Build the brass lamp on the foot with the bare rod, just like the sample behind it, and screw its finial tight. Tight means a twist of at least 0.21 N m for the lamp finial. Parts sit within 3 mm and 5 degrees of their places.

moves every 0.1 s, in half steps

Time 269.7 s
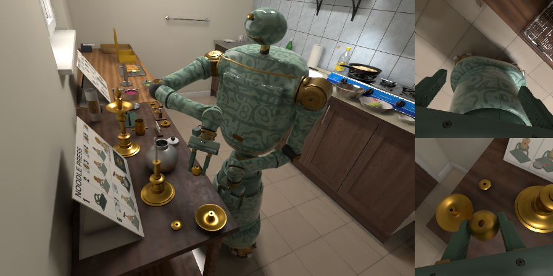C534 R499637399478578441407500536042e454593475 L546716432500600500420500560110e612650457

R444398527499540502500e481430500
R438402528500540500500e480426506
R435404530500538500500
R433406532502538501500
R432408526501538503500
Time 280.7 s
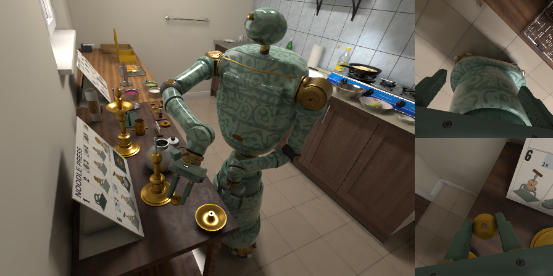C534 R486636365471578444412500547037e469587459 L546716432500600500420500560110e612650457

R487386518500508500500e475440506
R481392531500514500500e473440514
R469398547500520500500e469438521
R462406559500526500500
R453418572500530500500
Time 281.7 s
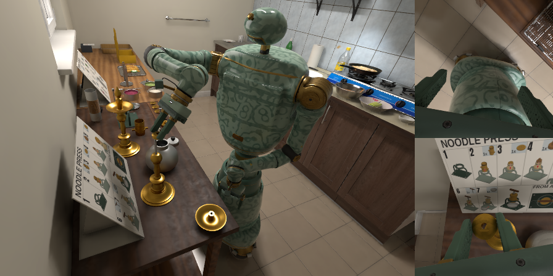C534 R465599398449578463442500581037e451559476 L546716432500600500420500560110e612650457

R473498544502518501500
hold
hold
R502498501
R501500503
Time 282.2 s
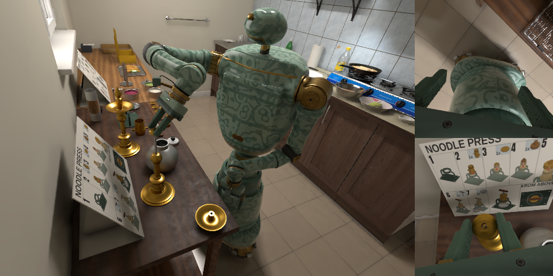C534 R462599402447578467446500584037e449557479 L546716432500600500420500560110e612650457

R501506503
R500514500
R501516498
R502516501
R502516501
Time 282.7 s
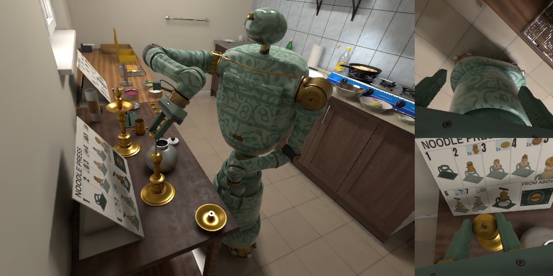C534 R462603402447578466446500584037e449559479 L546716432500600500420500560110e612650457

R502514501
R502508501
hold
hold
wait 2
R500506500
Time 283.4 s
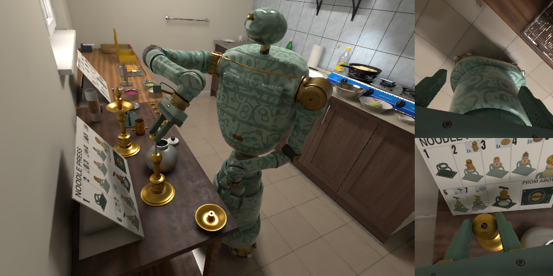C534 R462605402447578466446500584037e449560479 L546716432500600500420500560110e612650457

R500514500
R500518500
R500514500
hold
hold
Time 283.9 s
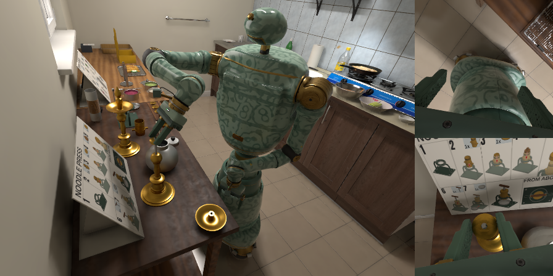C534 R462608402447578466446500584037e449563479 L546716432500600500420500560110e612650457

hold
hold
R501526503
R501550503
R502556501
R502546501
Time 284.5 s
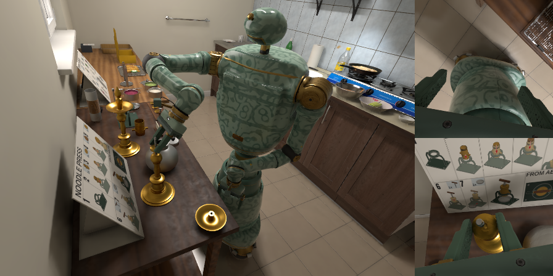C534 R462617402447578467446500584037e448567478 L546716432500600500420500560110e612650457

R502532501
R502520501
hold
R502502501498500499519
hold
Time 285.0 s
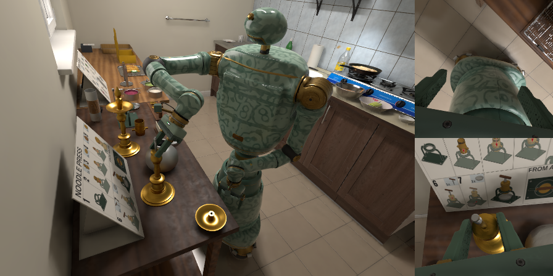C534 R462621402447578466446500584039e448571478 L546716432500600500420500560110e612650457

R499502502500500500500
R499498502
hold
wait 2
R520476510
R543458514500496500492
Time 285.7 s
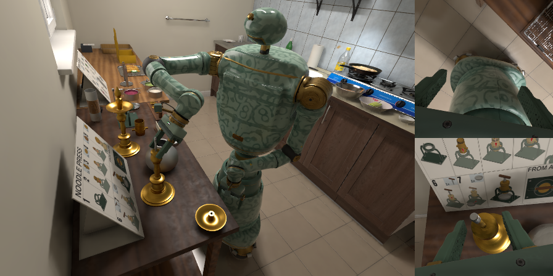C534 R462621402447578466446500584056e448569478 L546716432500600500420500560110e612650457

R568474504500486500500
R584510486500476500500
R586540471500472500500
R581556463500470500500
R578562461500468500500
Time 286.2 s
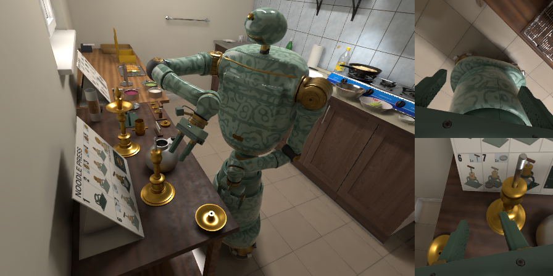C534 R483624399455578456431500572048e455572470 L546716432500600500420500560110e612650457

R581564460500466500500
R581562460500468500500
R580562462498468499500
R580562462498468499500
R580564462498468499500
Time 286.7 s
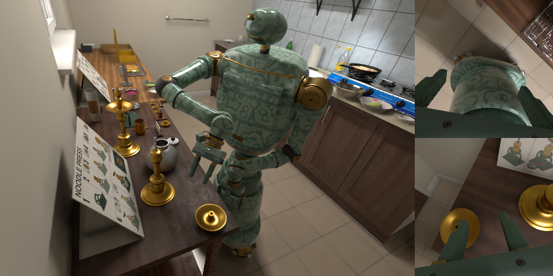C534 R504641388469578445413500549048e465586462 L546716432500600500420500560110e612650457

R576566460498468499500
R567568459498470499500
R543564465498480499500e539532486
R519556472500490500500
R505534484
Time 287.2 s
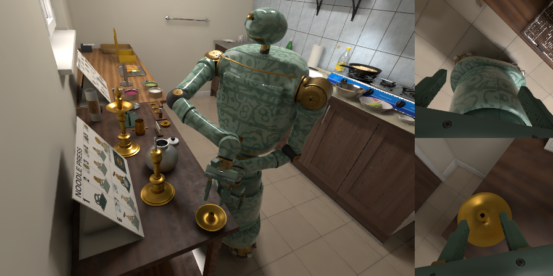C534 R518657379480578440405499531048e476596458 L546716432500600500420500560110e612650457

hold
R498500499498498499500
hold
hold
R498518492
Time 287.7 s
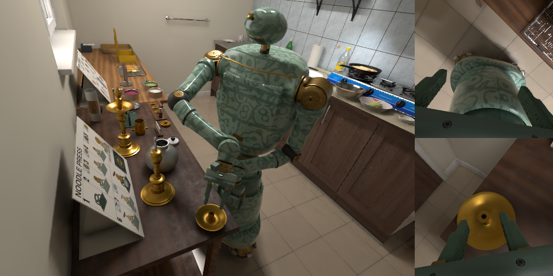C534 R518659378481578440404500530048e477597458 L546716432500600500420500560110e612650457

R496536483
R495538481
R495532485
R496526488500500500500
R496522491
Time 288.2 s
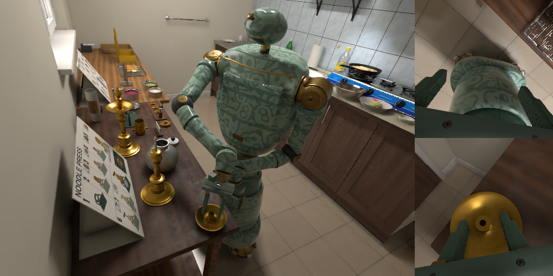C534 R517668373481578440405500530048e481602457 L546716432500600500420500560110e612650457

R499512494
hold
hold
R500498500500500500462
hold
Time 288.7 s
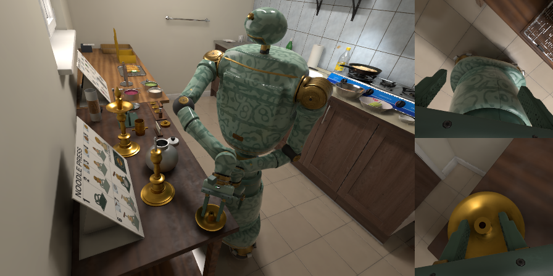C534 R517669373481578440405500530045e482602457 L546716432500600500420500560110e612650457

hold
hold
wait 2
R499468502
R492436505500502500500e472464497
R479410511500504500500e458448500
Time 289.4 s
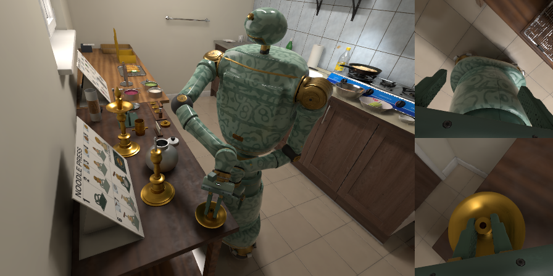C534 R516664373481578440405500530021e480599457 L546716432500600500420500560110e612650457

R465402519500504500500e448444508
R456396522498506499500e443440517
R449398525497506501500e445440520
R447398526499506502500e448438524
R447396526500508500500e451438526
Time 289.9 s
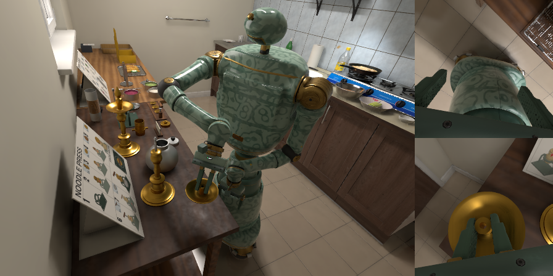C534 R505639379479578441406500534021e465584462 L546716432500600500420500560110e612650457

R448398527500508500500e457438528
R448398527499508502500e460436532
R448398527499506502500e462436535
R448398527500506500500e465438537
R446396528500508500500e468440541
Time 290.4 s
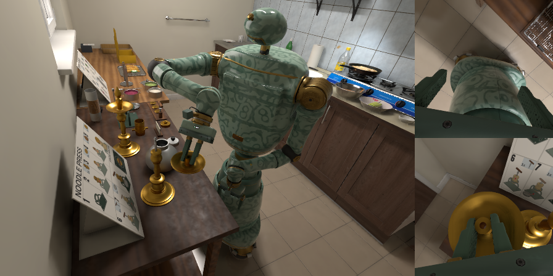C534 R491614386475578443408500540021e455568470 L546716432500600500420500560110e612650457

R446396528499508502500e475438541
R447396529499508502500
R447396529497506501500
R443402531497508501500
R437416534499510502500
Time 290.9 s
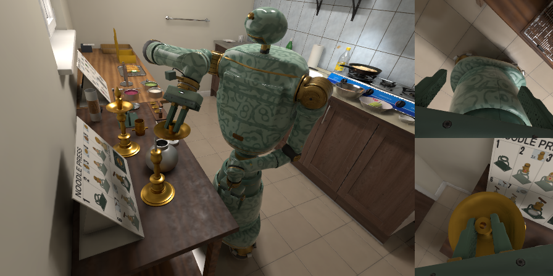C534 R477588394472578444411500546021e449554482 L546716432500600500420500560110e612649457

R433464536500512500500
R433518536500512500500
R450558528500510500500
R471564517499506502500
R492540509
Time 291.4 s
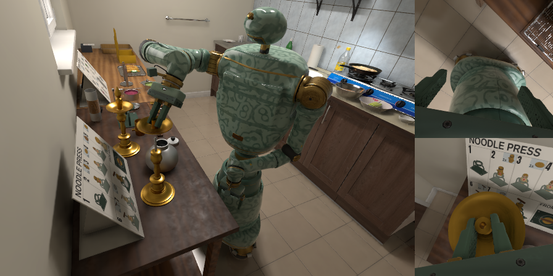C534 R463594401467578447415500553021e443558491 L546716432500600500420500560110e612649457

R500510504500502500500
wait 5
R503494502
hold
hold
R502496504
